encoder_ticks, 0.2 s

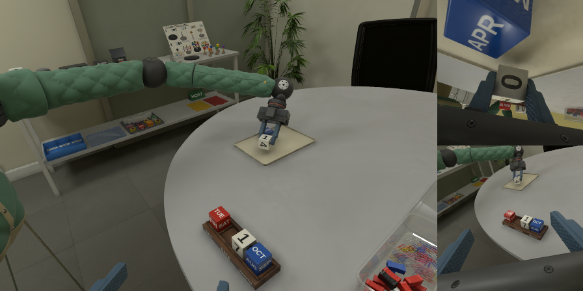R joints 14 40 13 134 -79 75 -24, 579 -273 267, 35 90 -28, 93 -36 1, 110. L joints 84 44 -93 61 -50 97 67, 886 365 48, -43 -54 -72, 77 -63 2, 39. Torso joints 535. Base. Camera 631 -442 535, 8 86 -51, 99 -13 -7
2209,2505,2196,3569,1148,2904,1777,110,3000,2545,984,2739,1483,3152,2806,39,535,0,0,2048

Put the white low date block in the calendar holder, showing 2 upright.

2203,2503,2197,3569,1146,2904,1772,110,3027,2575,983,2820,1439,3097,2781,29,539,0,0,2048
